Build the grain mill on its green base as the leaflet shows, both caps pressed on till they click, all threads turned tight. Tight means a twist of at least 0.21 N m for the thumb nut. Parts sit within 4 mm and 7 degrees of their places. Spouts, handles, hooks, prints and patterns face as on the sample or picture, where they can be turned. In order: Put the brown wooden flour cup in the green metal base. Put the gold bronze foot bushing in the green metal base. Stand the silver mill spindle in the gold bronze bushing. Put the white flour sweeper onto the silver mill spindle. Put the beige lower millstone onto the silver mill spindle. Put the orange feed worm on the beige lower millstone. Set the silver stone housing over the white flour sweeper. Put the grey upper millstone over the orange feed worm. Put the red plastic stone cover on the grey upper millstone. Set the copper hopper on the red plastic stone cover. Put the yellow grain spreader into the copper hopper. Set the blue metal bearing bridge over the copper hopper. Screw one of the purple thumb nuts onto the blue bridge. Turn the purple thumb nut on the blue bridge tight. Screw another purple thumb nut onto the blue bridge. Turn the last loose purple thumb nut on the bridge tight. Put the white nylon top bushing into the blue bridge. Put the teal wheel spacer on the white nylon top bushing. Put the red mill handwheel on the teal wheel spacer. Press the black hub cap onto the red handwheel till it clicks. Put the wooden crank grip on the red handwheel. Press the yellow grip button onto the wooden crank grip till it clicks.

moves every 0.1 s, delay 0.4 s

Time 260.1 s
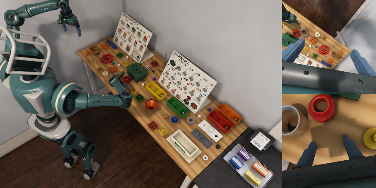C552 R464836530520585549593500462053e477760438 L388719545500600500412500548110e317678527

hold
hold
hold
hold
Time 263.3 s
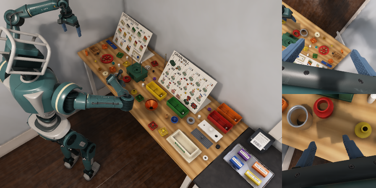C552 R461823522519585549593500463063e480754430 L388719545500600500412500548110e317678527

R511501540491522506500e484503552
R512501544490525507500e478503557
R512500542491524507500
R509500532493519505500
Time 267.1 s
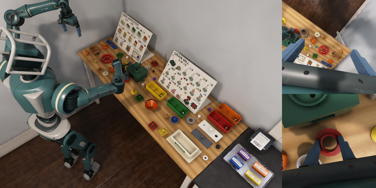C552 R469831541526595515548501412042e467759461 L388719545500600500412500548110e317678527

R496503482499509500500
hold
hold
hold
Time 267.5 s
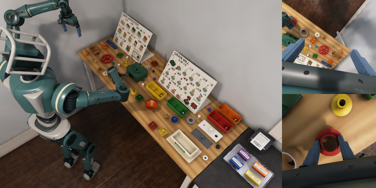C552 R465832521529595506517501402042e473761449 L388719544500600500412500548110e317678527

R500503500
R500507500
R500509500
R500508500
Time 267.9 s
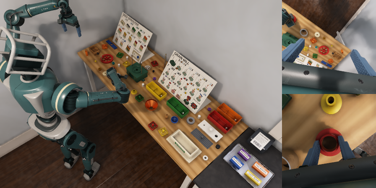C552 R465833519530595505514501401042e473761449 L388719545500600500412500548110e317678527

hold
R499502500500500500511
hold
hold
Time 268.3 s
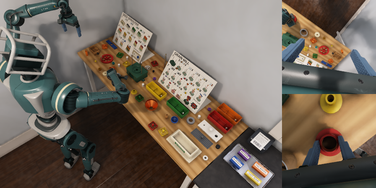C552 R465836519530595505514500401042e472762449 L388719545500600500412500548110e317678527

hold
hold
hold
R500490500 L497505502500493500460
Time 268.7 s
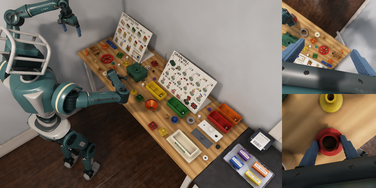C552 R464836519530595505514501401053e472763449 L388719545500600500412500548110e317678527

R499480500e505488498 L493512505499485499460
R496466498 L487520508498476498460
R493458495500499500500 L484525511498469498460
R490453493 L482528512498465498460
R490455492500499500500 L482529512498464498460e479501502
R491464494 L482529512497463498463e479505505
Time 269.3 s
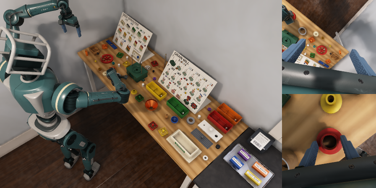C552 R464831519530595505514501401053e474759448 L387722546500600499406501535097e313678528

R494476496499499500500 L482529512497463498500e478511510
R497489499 L482530513498463498500e477516514
R499497500 L482530513498463499500e477518514
L482529512498463499500e477519513
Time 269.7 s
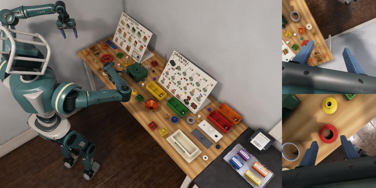C552 R460812516530595506516501401053e477752446 L379734551504600497401504486061e304679530

R500500500 L482529512498463498500e477520512
L482530512498463498500e477521511
L482530513498463498500e478522509
L482530513497463498500e479523508
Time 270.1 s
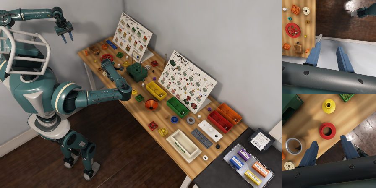C552 R459808516530595505517500401053e477751446 L372746556508600497422504437037e294687536

L482529513497463498500e481520506
L481529513498463498500e482521506
L481529512498464499500e481522505
L481530513499463499500e483522504
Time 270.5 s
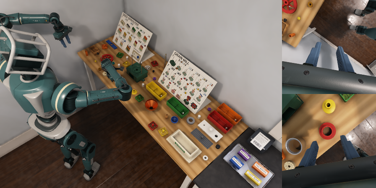C552 R459808516530595505517500401053e477751446 L365757560511599500459504409037e287693539

L482529514501463499500e485523504
L481530514502463499500e486520502
L481529514503463499500e488519502
L480529513503463500500e491518502
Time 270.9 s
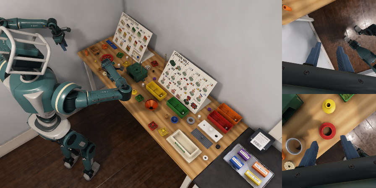C552 R459808516530595505517500401053e477751446 L357769565514599503510501401037e279702542

L480529513503463500500e494516502
L480530513503463500500e495519503
L480529513503463500500
L479529514503463500500
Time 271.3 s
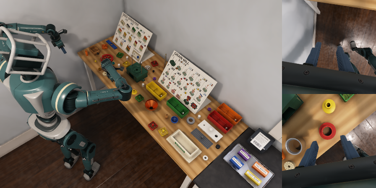C552 R459808516530595505517500401053e477751446 L349783572511599513564503424037e272713543

L480529513504463500500e500514503
L480529513504463500500e501519504
L479530512503463500500
L479529512503463499500
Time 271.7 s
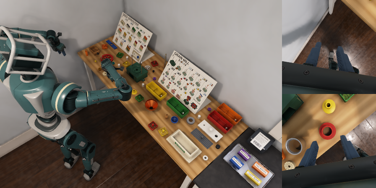C552 R459808516530595505517500401053e477751446 L340795578502598520594505467037e271720544

L479529512503463500500
L480529512503463500500
L480529511504463500500
L480528510504465500500e509510504
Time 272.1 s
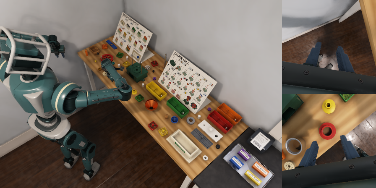C552 R459808516530595505517500401053e477751446 L333806582492597523599505513037e272725546

L482526509503467500500
L486521508502474500500
L491514505502482500500
L495507503501490500500
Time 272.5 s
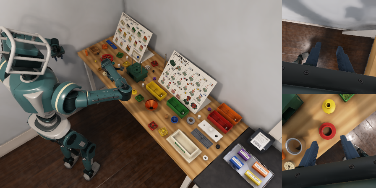C552 R459808516530595505517500401053e477751446 L324818587480596520579503562037e275731547

hold
hold
hold
B503500496
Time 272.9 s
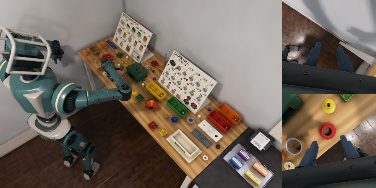C552 R459808516530595505517500401053e477751446 L318827590474595514550501587037e278735549

B512501484
B525503467
B537504451
L501501502500500500500 B546504439
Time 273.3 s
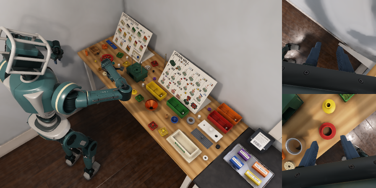C552 R459808516530595505517500401053e477751446 L318828591473595513547501588037e279736549

B552503432
B554503429
B551503432
B545504440
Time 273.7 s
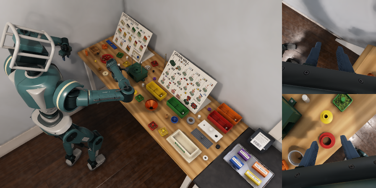C552 R474808513530595501504500400053e483751442 L343828606475595517558501582037e299736570

L499500499 B536503452
B524502468
B511501485
hold
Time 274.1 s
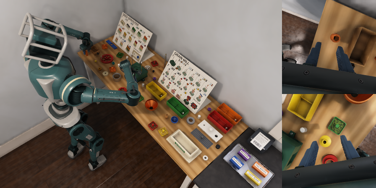C552 R496808507530595496484500401053e490751435 L386828623479595521573501569037e335736596

hold
hold
hold
hold
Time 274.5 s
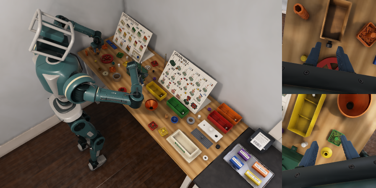C552 R502808504529595494478500402053e493751433 L400828626480595523577501564037e348736602

hold
L505500498500501500500
L510500497500502500500
L509500497
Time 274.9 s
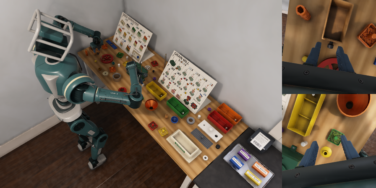C552 R502808504529595494479500402053e493751433 L399828626480595523577500564037e347736602

hold
hold
hold
hold
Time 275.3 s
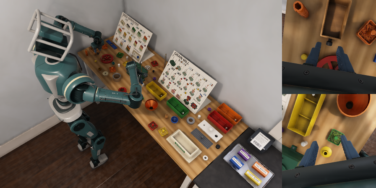C552 R502808504529595494479500402053e493751433 L402828625481595523578500563037e349736602

L499509502
L498519503
L497524504
L497523504
L497520504
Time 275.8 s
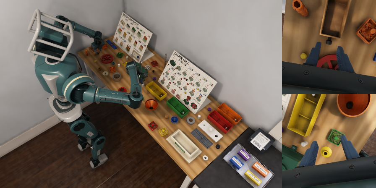C552 R502808504529595494479500402053e493751433 L402828625481595523578500563037e349736602

L497515503
L498508502
L499503502
L499500502
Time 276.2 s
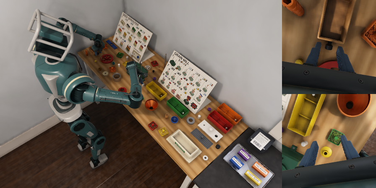C552 R502808504529595494479500402053e493751433 L401838627481595523578501563037e351740602

L498500502
hold
hold
L500500500500500499463
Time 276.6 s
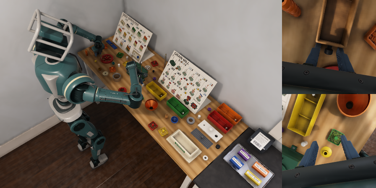C552 R502808504529595494479500402053e493751433 L400841628481595523578501563037e352743601

hold
L500499500500500500500
hold
hold
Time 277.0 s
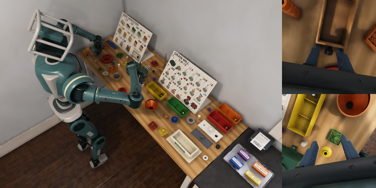C552 R502808504529595494479500402053e493751433 L400841628481595523578500563037e352743602

hold
hold
hold
L501489499
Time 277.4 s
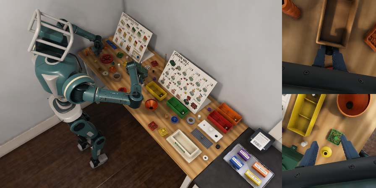C552 R502808504529595494479500402053e493751433 L400840628481596523578500563016e351743602

L502476496500501500500
L510465485500508500500
L518462472500515500500e496477502
L525461461500520500500e502478500
L528464454500523501500e508480499
L532472449500526501500e516484498
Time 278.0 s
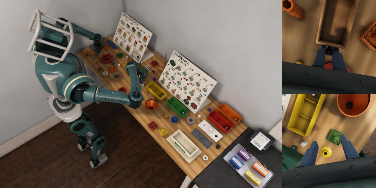C552 R502808504529595494479500402053e493751433 L401832626483596523580500560016e349738602

L535482446500528500500e526488496
L536492443500529500500
L537498442500528500500
L537500441499528500500
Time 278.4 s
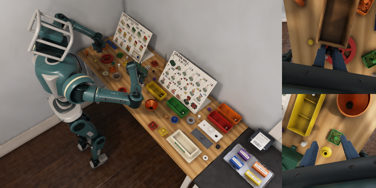C552 R502808504529595494479500402053e493751433 L413817608491595528595500531016e352730602

L537501441499528500500e542500487
L536503441500529500500e544501483
L537506441500529500500e544504480
L536512442500529500500e543509477
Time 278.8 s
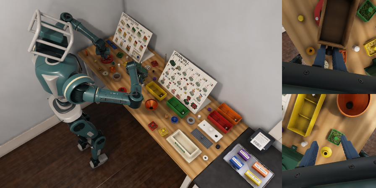C552 R502808504529595494479500402053e493751433 L428815584503595530600500490016e367729599

L535517444500528500500e544512472
L532524446500526500500
L530527451499523499500
L523524463499518499500
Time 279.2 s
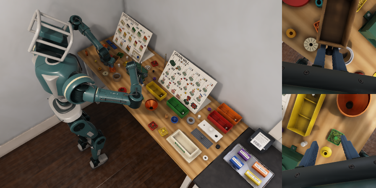C552 R502808504529595494479500402053e493751433 L441817562513596526589500455016e381730593

L515518476500512499500
L507509489500506500500
L502503496
hold
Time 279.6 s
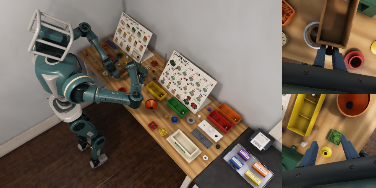C552 R502808504529595494479500402053e493751433 L454827540522596520568500426016e397737581

hold
hold
L503508499499495501500
L506516498498491502500
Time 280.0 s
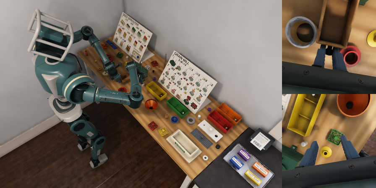C552 R502808504529595494479500402053e493751433 L456830535523596518562500421016e402741576

L508517498498492502500
L508511501498495502500
L505505502499497501500
L502501501
hold
